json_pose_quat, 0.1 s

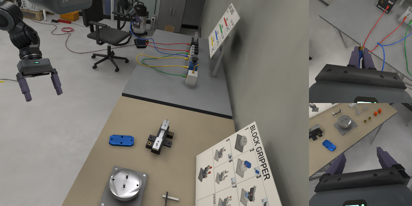R 414 -508 1081, 64 -31 -70, -26 -95 18, 94. L 86 690 1002, 50 50 -71, 70 -71 0, 15. Base. Camera 979 -876 1556, -30 73 -62, 88 46 13
{"right": {"position": [0.414, -0.508, 1.081], "rotation": [0.135, 0.919, -0.089, 0.360], "gripper": 0.094}, "left": {"position": [0.086, 0.690, 1.002], "rotation": [0.147, -0.854, -0.352, -0.354], "gripper": 0.015}, "base": [0.000, 0.000, 0.000]}

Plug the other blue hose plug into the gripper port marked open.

{"right": {"position": [0.414, -0.508, 1.082]}, "left": {"position": [0.087, 0.690, 1.003], "rotation": [0.147, -0.854, -0.353, -0.354], "gripper": 0.000}, "base": [0.017, 0.005, 0.006]}
